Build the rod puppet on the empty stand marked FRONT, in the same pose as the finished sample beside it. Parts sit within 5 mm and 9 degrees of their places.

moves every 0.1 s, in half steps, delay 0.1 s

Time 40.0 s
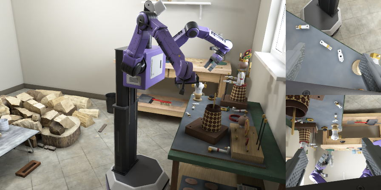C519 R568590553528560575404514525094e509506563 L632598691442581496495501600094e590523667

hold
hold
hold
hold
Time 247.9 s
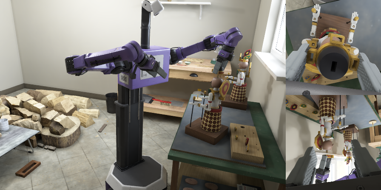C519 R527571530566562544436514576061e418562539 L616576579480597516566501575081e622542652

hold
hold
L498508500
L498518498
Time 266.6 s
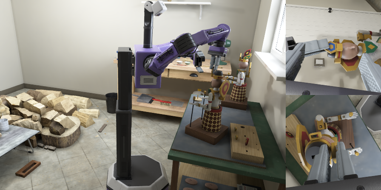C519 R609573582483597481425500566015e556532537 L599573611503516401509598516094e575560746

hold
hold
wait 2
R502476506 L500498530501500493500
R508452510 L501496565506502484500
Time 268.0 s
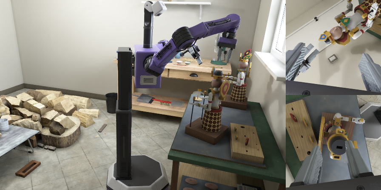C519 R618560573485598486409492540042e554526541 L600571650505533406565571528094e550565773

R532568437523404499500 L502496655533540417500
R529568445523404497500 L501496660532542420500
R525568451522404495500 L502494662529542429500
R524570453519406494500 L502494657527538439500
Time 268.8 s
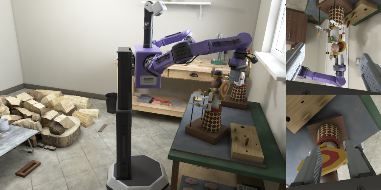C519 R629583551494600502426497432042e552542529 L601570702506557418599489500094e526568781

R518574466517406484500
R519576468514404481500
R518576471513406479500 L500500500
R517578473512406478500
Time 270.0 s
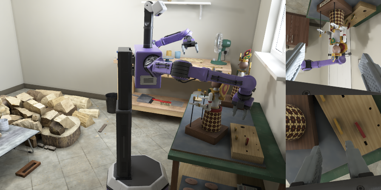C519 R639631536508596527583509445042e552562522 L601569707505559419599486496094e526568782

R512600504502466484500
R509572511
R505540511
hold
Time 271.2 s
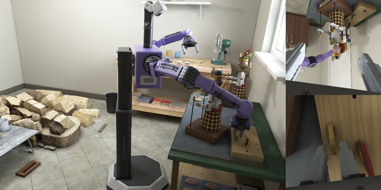C519 R643661539511594532595500469024e563570527 L601570707505559419599486496094e526568782

R502522506
R502510504
hold
hold
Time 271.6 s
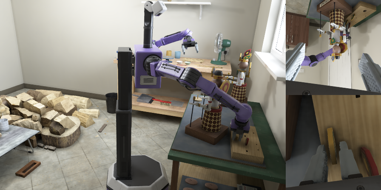C519 R644666541511594532595500469024e565572528 L601569707505559419599486496094e526568782

R500498500
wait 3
R500498500
hold
hold
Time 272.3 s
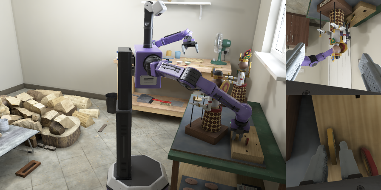C519 R644666541511594532595500469024e565572528 L601569707505559419599486496094e526568782

hold
R500500500500500500476
hold
hold
hold
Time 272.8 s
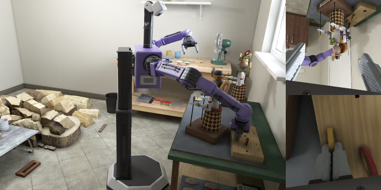C519 R644666541511594531595500469007e565572528 L601569707505559419599486496094e526568782

hold
hold
R501484502 L506500472499504492500
R501464502 L510498440498510484500e533506495
R501436502 L515496401495522467500e554506489
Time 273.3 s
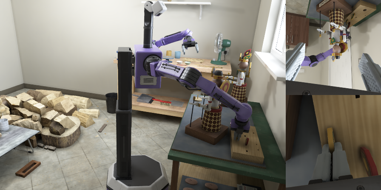C519 R644665541511594531595500469007e565572528 L601569705506558419599484495094e526568782

R499414503 L517496374493534453500e572506481
R495388504 L519494362491542437500
R490366508 L519494362489546427500
R486348512 L519492373487548421500
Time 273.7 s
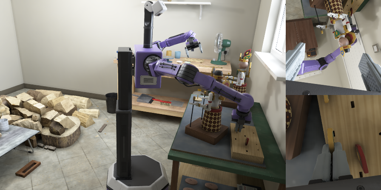C519 R644649542511594531595499469007e560567525 L604569684505554416587456477094e537568779

R482338518 L516492383486546419500
R481336521 L517494389486544419500
R477336523499496503500 L516494392485542417500e572530455
R474338526496484502500 L515494394487540417500e572538449
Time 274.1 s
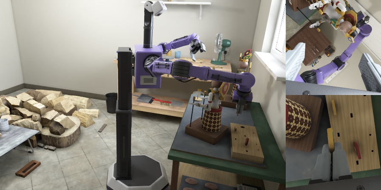C519 R641621545511594531595499469007e552561522 L607568663503545411548421462094e551571772

R470338528494468500500 L515492396486536415500e569544443
R467340529491446499500 L515492396486534415500
R462344533489426500500 L515494396484532414500
R459352537490412502500 L516494394484532414500
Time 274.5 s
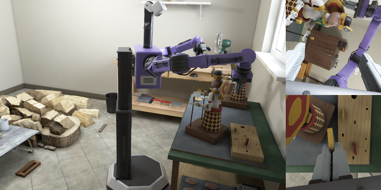C519 R636597548507595530599498485007e549553523 L610567647502537407502407463094e564577762

R456360540493406503500 L517494389485528411500
R448366547498404505500 L520494381485526411500e558544400
R441376555500408506500 L521494372485524411500e553550387
R436404559502422506500 L521492363485520417500
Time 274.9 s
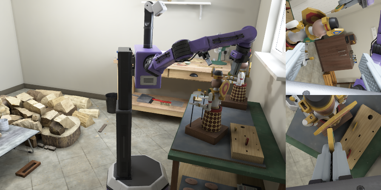C519 R629572555491597524593499537007e552538531 L612566628501527404449417476094e574585748

R436444559504440505500 L519494362486516426500
R450496547503458503500 L517496378490510446500
R467534531503472503500 L512498404494506464500
R485552515 L509500442496502480500
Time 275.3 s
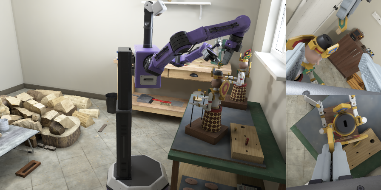C519 R618561565480596520570500572007e550530535 L616564603500518402415449491094e582590727

R495548509 L506502474
R498530505
hold
hold
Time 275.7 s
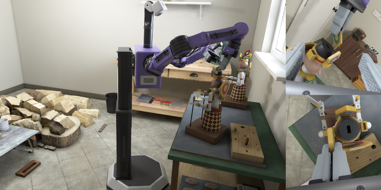C519 R617569567478596519567500574007e550534532 L617565597500517401412454492094e583590720

hold
hold
hold
hold
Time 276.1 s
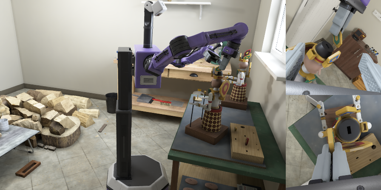C519 R616569567478596519567500574007e550534532 L617565597500517401412454492094e583590721

hold
hold
hold
L499498503
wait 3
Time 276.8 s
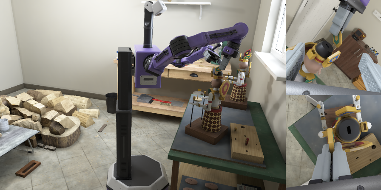C519 R616569567478596519567500574007e550534532 L617564598500517401412454492094e583590721

hold
R500508500499498498500
R499514498
R499520498
R499520498499500498500
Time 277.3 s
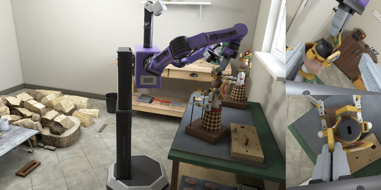C519 R616570567479596519566500575007e550535532 L617564598500517401412454492094e583590721

R500514500
L500500500
hold
hold
R500504500
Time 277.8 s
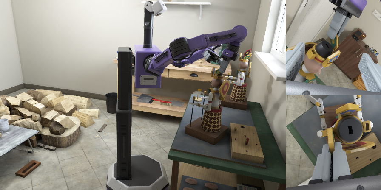C519 R616573567480596519566500575007e549536530 L617564598500517401412454492094e583590721

R500508500
R500512500
R500512500
R500510500
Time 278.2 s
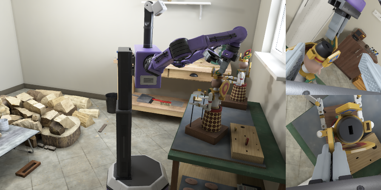C519 R616574567479596519566500575007e549537530 L617564598500517401412454492094e583590721

R498504501500500500510
R498502501500500500508
hold
R500500500
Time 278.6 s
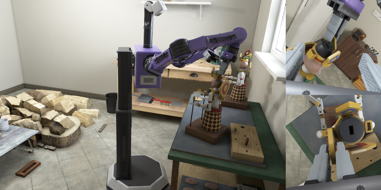C519 R616575567479596519566500575015e549537530 L617564598500517401412454492094e583590721

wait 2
R505478496 L494500528501498508500e495506524
R510454492 L490502560503496518500e489502552
R515424485502502495500 L486502601507492538500e477496592
R517408478510506487540 L482504629510488556500e467484613
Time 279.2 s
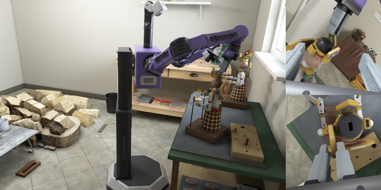C519 R617571565479596519566499575015e550536531 L616565603501518402415449490094e582591724

R518406464525514472540 L478504639513484573500e456474624
R517418452543522458528 L476506636515480583500e449466621
R524446453556528453500e459604428 L477506622515476589500
R532474463566532455500e470632428 L481506612515474589500
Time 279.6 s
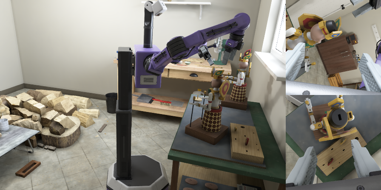C519 R621555560499593536570475567060e546535529 L613565627502525403445419478094e576587745

R547506483566538466500e476632443 L484506608515472589500
R562532498565544479500 L487506609515470587500
R574568511560548499500 L487506609515468587500
R582600514552550515500 L484506608515466587500
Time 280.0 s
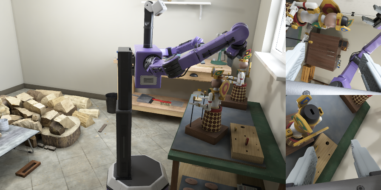C519 R629557556527571565574442533060e541556519 L610567646503535407498407464094e565579760

R579628508540548529500 L484504606514462585500
R572646502526544537500 L485504604514460585500
R562656498515540541500 L484506608513458583500
R550662496507536543500 L485506615512456582500e427476539
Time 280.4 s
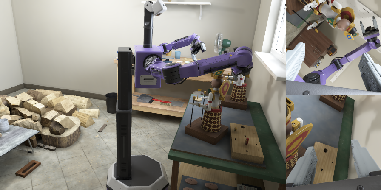C519 R643578557536560571587452497060e541564517 L607568664504545411551422463094e553572771

R538666497500530541500 L482506622514454581500e426484535
R528668495495526541500 L480506630513454579500
R519670494491524541500 L479506637513454573500
R510672494488522538500 L480504638509458563500
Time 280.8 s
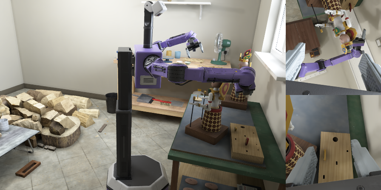C519 R649606556532568566595475480060e547564519 L604569685505554416588459479094e540568778

R501672497487518536500 L482502622508468546500
R494668500486514534500 L486502597504480531500
R492656508486510528500 L491502558502490516500
R493634514488506522500
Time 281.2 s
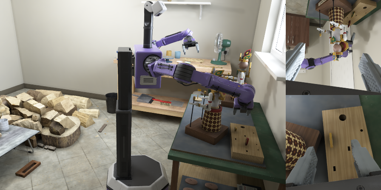C519 R650635556523578558595493471060e556565523 L601569705505558419599484495094e528568781

R498600520
R501568523496502506500
R503536518
hold
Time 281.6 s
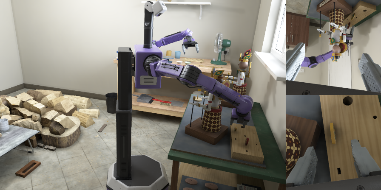C519 R650651559518582554595500469060e564569528 L601569707505559419599486496094e526568782

hold
hold
hold
R504522516500500500464
R510544530
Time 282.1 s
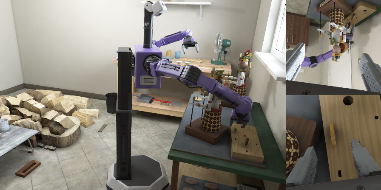C519 R650653560518582554595499469060e565569528 L601569707505559419599486496094e526568781

R512556540
R513554536
R510544528
R507532521
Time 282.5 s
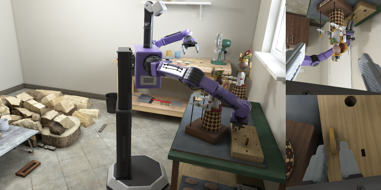C519 R652661566518583554595500469024e570573532 L601569707505559419599486496094e526568781

R503518512
hold
hold
hold
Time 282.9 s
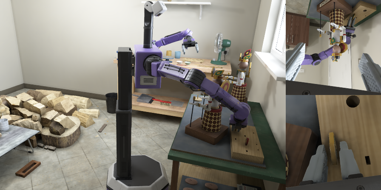C519 R653665569518583554595500469024e572575534 L601569707505559419599486496094e526568781

R500500500500500500476
hold
hold
hold
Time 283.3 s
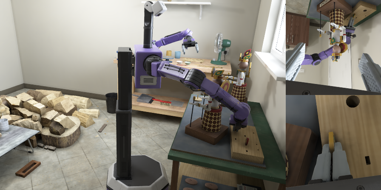C519 R653665569518582554595500469007e572575534 L601569707505559419599486496094e526568781

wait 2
R500482500 L507500471500504494500
R500462500 L520502438496508486500
R502436499 L532504394492518471500
R499414498 L539506365490526454500e578506479
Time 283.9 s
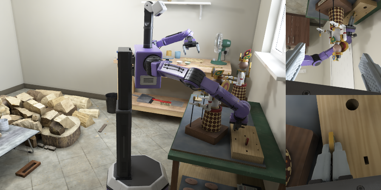C519 R653661569518583553595499469007e571574533 L603569701505558418598481493094e529568781

R496386502 L543506348485532437500e591516469
R493362503 L544504341481536423500
R488346507e458438478 L544502345480536415500
R487336510e458438483 L542500350480536411500
